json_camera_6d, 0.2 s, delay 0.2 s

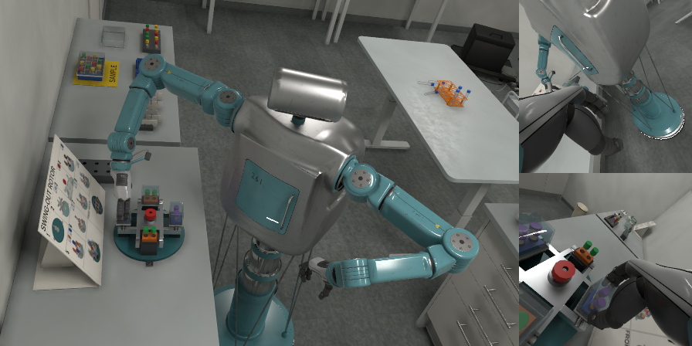R -442 119 1622, -20 74 64, 15 67 -73, 55, tips 15 12 124, 22 82 125, 4 82 125. L 157 323 1419, -18 74 64, 54 62 -57, 53, tips 15 -13 124, 21 -81 125, 4 -81 125. Base. Camera 1329, 18 -75 -64
{"right": {"position": [-0.442, 0.119, 1.622], "rotation": [0.969, 0.044, 0.245, 0.154, 0.667, -0.729], "gripper": 0.055, "thumb": [0.015, 0.012, 0.124], "index": [0.022, 0.082, 0.125], "middle": [0.004, 0.082, 0.125]}, "left": {"position": [0.157, 0.323, 1.419], "rotation": [0.821, -0.244, 0.516, 0.541, 0.621, -0.567], "gripper": 0.053, "thumb": [0.015, -0.013, 0.124], "index": [0.021, -0.081, 0.125], "middle": [0.004, -0.081, 0.125]}, "base": [0.000, 0.000, 0.000]}

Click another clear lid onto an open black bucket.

{"right": {"position": [-0.444, 0.128, 1.631], "rotation": [0.969, 0.039, 0.242, 0.154, 0.671, -0.725], "gripper": 0.040, "thumb": [0.018, 0.043, 0.118], "index": [0.021, 0.063, 0.122], "middle": [0.004, 0.073, 0.123]}, "left": {"position": [0.155, 0.324, 1.419], "rotation": [0.822, -0.245, 0.515, 0.541, 0.621, -0.567], "gripper": 0.053, "thumb": [0.015, -0.012, 0.124], "index": [0.022, -0.081, 0.125], "middle": [0.004, -0.082, 0.125]}, "base": [0.000, 0.000, 0.000]}
